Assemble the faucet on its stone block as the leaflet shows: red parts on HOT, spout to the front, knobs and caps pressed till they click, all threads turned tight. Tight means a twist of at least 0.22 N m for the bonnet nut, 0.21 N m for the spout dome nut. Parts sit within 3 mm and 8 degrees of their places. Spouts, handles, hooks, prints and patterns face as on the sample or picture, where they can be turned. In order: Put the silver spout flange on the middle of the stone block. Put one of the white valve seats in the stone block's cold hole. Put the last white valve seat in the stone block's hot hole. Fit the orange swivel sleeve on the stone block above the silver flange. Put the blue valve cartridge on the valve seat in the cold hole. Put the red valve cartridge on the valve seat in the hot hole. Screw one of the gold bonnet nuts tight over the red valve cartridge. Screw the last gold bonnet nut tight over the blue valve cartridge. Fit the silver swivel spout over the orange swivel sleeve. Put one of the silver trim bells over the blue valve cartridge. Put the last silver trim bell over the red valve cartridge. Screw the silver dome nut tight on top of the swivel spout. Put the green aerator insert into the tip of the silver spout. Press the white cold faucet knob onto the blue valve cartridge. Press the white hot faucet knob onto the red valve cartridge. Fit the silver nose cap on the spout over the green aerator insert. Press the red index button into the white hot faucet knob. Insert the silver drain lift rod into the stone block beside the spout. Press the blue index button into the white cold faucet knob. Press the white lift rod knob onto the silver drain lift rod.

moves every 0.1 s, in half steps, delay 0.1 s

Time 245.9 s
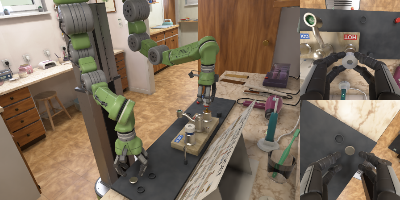C525 R468636387500600500400500509044t519470647i518530647m482529647r482471646e429572455 L555612465500600501557499582019t519517646i518482645m482483645r482516645e504564521

L501504502
L503510501
L503514501
L501514502
L498512501
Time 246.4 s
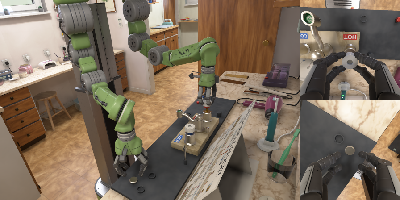C525 R468636387500600500400500509044t519470647i518530647m482529647r482471646e429572455 L556614465500600501557499582019t519517646i518482645m482483645r482516645e504565520

L499510503
L499508503
L498508504t499487494i501519492m501516493r501484493
L498508501t499488495i501517493m501514495r501486495
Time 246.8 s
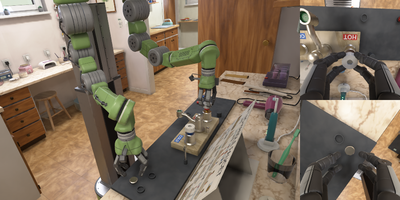C525 R468636387500600500400500509044t519470647i518530647m482529647r482471646e429572455 L556617465500600501557499582019t519517646i518482645m482483645r482516645e504566521

L498510501i501517493m501514495r501486495
L499512503i501517493m501514495r501486495
L498514504
L498514504
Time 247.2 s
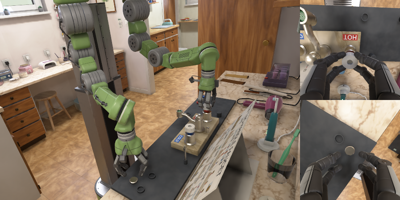C525 R468636387500600500400500509044t519470647i518530647m482529647r482471646e429572455 L556619465500600501557499582019t519517646i518482645m482483645r482516645e504567521

L496520505t499486494i501520491m501517493r501483493
R500500500 L496526505t499484493i501523490m501520492r501480492
L496532505t499482492i501525489m501522491r501477490
L496536505t500482492m500523489r500476488
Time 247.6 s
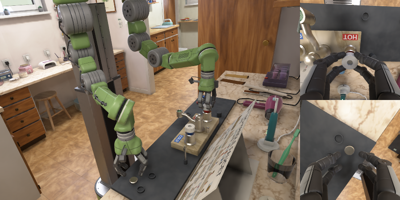C525 R468636388500600500400500509044t519470647i518530647m482529647r482471646e430572454 L556620465501600500557499582018t519516645i518483644m482484644r482516645e503568521

L497540506m500522490
L497542506500500504500r500477489
L495542507
L495542507
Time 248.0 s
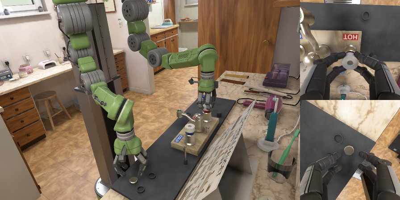C525 R467636388500600500400500509044t519470647i518530647m482529647r482471646e430572454 L556620465501600499557500582017t520516645i518483644m482486643r482516644e504568521

hold
hold
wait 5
R508502498
R510502497
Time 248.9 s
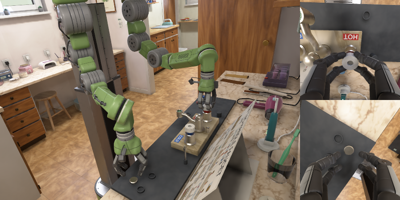C525 R467636388500600500400500509044t519470647i518530647m482529647r482471646e430572454 L556620465502600498557501582016t520516645i518483644m482486643r482516644e504569521

hold
R505502497
hold
hold
R504508500 L495512507t499490497i500513496m500512496r500486496
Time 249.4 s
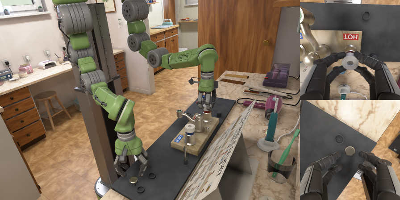C525 R468636387500600500400500509044t519470647i518530647m482529647r482471646e430572454 L556620465501600498557501582016t520516645i518483644m482486643r482516644e504569521

R504518500 L495488507t500499500i500502500m500501500r500498500
R503526501 L496486505t500501500i500499500m500500499r500500499
R499524503 Lt500501499m500500499r500501499
R494520506 L494488506t500501499i500499499m500499499r500501499
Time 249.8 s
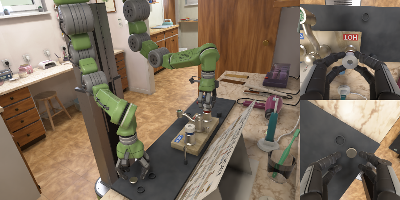C525 R469640386500600500400500509044t519470647i518530647m482529647r482471646e430573454 L556620465499600500557500582020t520517646i518481645m482484644r482518645e503568521

R496514505 Lt500502499i500499499m500499499r500502499
R498510504 Lt499508501i500492501m500493501r500507501
Lt499509502m500491502r500510502
Lt499507501i500493502m500489502r500510502
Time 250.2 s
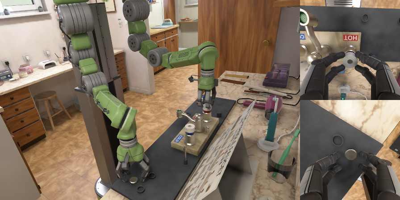C525 R469643387500600500400500509044t519470647i518530647m482529646r482471646e430574454 L555618465500600499557500582026t520521645i518479644m482479644r482522644e503568521

Lt499504500m500494501r500504501
Ri500499500 Lt499502500i500498501m500498501
hold
Rt500506500i500494500m500495500r500505500 Li500499500
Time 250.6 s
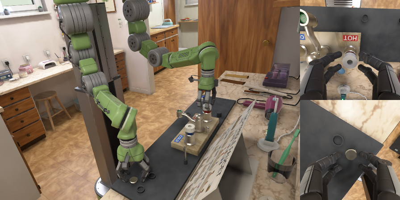C525 R469643387500600500400500509044t519470647i518530647m482530646r482471646e430574454 L555618465500600500557500582040t519528646i518472646m482470646r482529646e503568521

R498504501t500512500i500489500m500489500r500511500 Li500499500
Rt500512500i500488500m500488500r500512500
Rt500511500i500488500m500487500r500512500
R501506502t500500499i500500499m500486499r500505500
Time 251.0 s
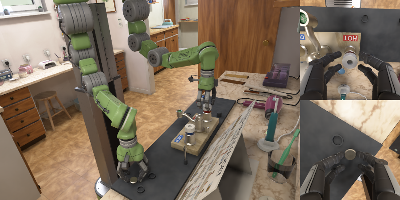C525 R468643387499600500400499509027t519480647i518523647m482528647r482481646e430574453 L555618466500600500557500582042t518529646i518471646m482471647r482529646e503568521

Ri500500499m500491499r500505500
Rm500494500
Rt500511497i500486496m500490496r500510496
Rt500520493i500473490m500477489r500522489
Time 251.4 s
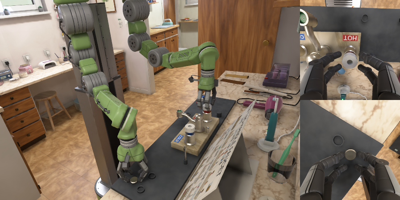C525 R469643387500600500400500509028t519479646i518524647m482517647r482486647e430574453 L555618465500600500557500582042t518529646i518471646m482471647r482529646e503568521

Rt500526489i500465484m500469483r500528484
Rt500523489m500479488r500520488
R501498502t500522490 L501494502
R501484502 L500482500
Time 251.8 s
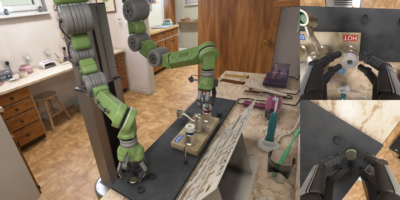C525 R469643387500600500400500509023t519483646i518523646m482506642r482496642e430574454 L555618465500600500557500582042t518529646i518471646m482471647r482529646e503568521

R510466513500512500500i500465484 L500462507500502500500
R524448534500528500500 L498440520500506500500
R543444559500548500500 L501450546500516500500
R558452577500564500500 L502490577500528500500
